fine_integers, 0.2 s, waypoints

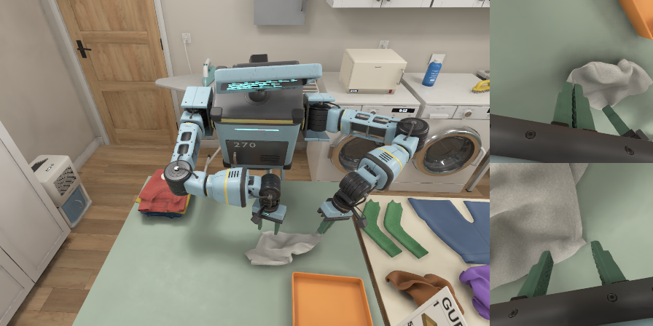R 427 55 38, 0 1 -100, -31 -95 -1, 52. L 458 242 85, 8 -34 -94, 41 -85 34, 2. Base. Camera 1082 24 869, -78 -6 -62, -7 100 -1
42673,5522,3779,-30936,4958,-23,5220,45836,24161,8454,27211,6098,49,205,0,0,0

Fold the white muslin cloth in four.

42670,5514,3378,-30876,4935,-11,5220,45845,24158,8443,27210,6103,43,446,-10,-3,0
